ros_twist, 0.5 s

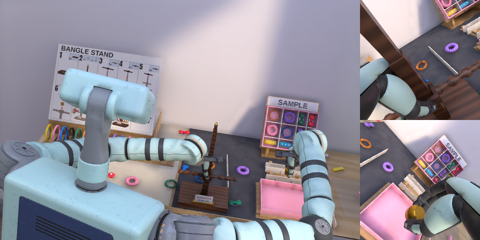R 650 -353 935, 0 0 -100, 96 28 0, 21, tips 13 23 105, 17 56 105, 4 56 105. L 607 -100 850, 13 -27 -96, -94 -35 -2, 27, tips 13 -19 104, 17 -58 106, 4 -59 105. Base. Camera -542 -430 1801, 79 31 -53, 41 -91 9

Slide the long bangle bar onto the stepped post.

right_twist: {linear: {x: 0.001, y: 0.000, z: -0.001}, angular: {x: 0.00, y: 0.00, z: 0.00}}
right_gripper: {position: 0.006}
right_thumb: {thumb_x: 0.000, thumb_y: 0.000, thumb_z: 0.000}
right_index: {index_x: 0.000, index_y: 0.000, index_z: 0.000}
right_middle: {middle_x: 0.000, middle_y: 0.000, middle_z: 0.000}
left_twist: {linear: {x: 0.001, y: 0.000, z: -0.001}, angular: {x: 0.00, y: 0.00, z: 0.00}}
left_gripper: {position: 0.034}
left_thumb: {thumb_x: -0.004, thumb_y: 0.040, thumb_z: 0.009}
left_index: {index_x: 0.001, index_y: -0.031, index_z: 0.006}
left_middle: {middle_x: 0.000, middle_y: -0.017, middle_z: 0.003}
cmd_vel: {linear: {x: 0.000, y: 0.000}, angular: {z: 0.000}}
